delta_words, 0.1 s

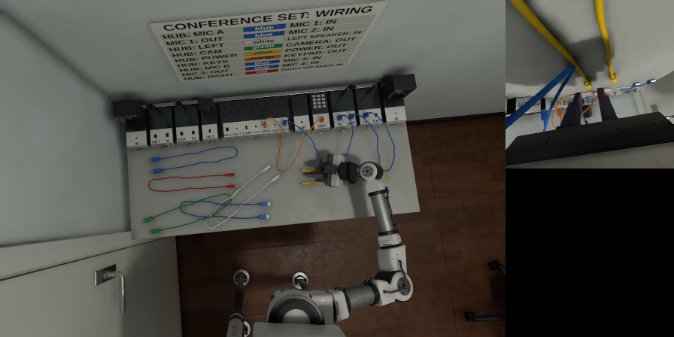R 210 1285 165, -81 58 10, -12 0 -99, 28. Base. Camera 1319, 0 99 13, 100 0 0

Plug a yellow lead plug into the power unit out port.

R left 7 down 14 away 1 tipaway 0 B500500500
